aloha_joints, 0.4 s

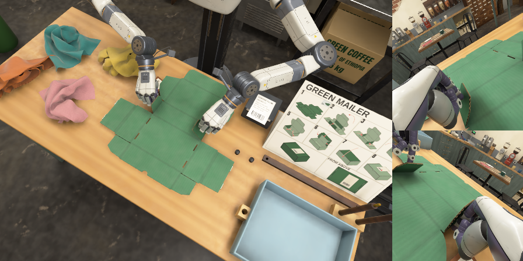R joints 65 30 -83 101 30 -49 68, 588 19 18, 13 30 -95, 91 34 23, 0, tips 21 44 80, 17 48 125, 6 44 74, -10 40 66, -22 38 60. L joints 48 59 -55 106 49 -43 41, 613 231 58, 21 -26 -94, -95 17 -26, 0, tips 21 -44 80, 17 -49 125, 6 -43 74, -10 -41 66, -22 -39 60. Torso joints 619. Base. Camera 1017 343 884, -41 -13 -90, -45 89 7
[0.844, 1.022, -0.964, 1.848, 0.860, -0.751, 0.724, 0.00, 0.021, -0.044, 0.080, 0.017, -0.049, 0.125, 0.006, -0.043, 0.074, -0.010, -0.041, 0.066, -0.022, -0.039, 0.060, 1.132, 0.532, -1.448, 1.765, 0.528, -0.856, 1.178, 0.00, 0.021, 0.044, 0.080, 0.017, 0.048, 0.125, 0.006, 0.044, 0.074, -0.010, 0.040, 0.066, -0.022, 0.038, 0.060, 0.619, 0.000, 0.000, 0.000]

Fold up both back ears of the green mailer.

[0.772, 0.943, -0.982, 1.822, 0.715, -0.713, 0.770, 0.00, 0.021, -0.044, 0.080, 0.016, -0.051, 0.125, 0.006, -0.043, 0.075, -0.010, -0.041, 0.066, -0.022, -0.039, 0.060, 1.132, 0.532, -1.448, 1.765, 0.527, -0.856, 1.179, 0.00, 0.021, 0.044, 0.080, 0.017, 0.049, 0.125, 0.006, 0.044, 0.074, -0.010, 0.040, 0.067, -0.022, 0.038, 0.060, 0.619, 0.000, 0.000, 0.000]
